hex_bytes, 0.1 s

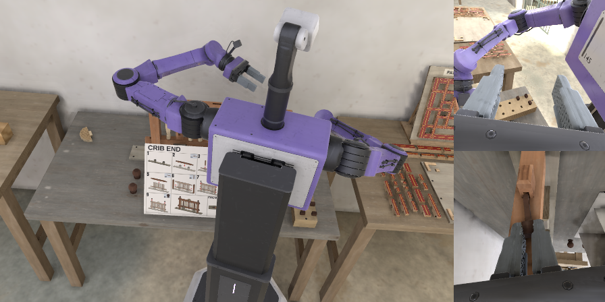R 336 1101 1235, -64 74 19, -4 21 -98, 13. L 164 752 1146, 83 24 -50, -52 -1 -86, 60. Base. Camera 1276, 5 69 72, 100 -7 0

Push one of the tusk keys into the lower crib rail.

7FC80E801800800800FFF8008008008008008005D5800800800
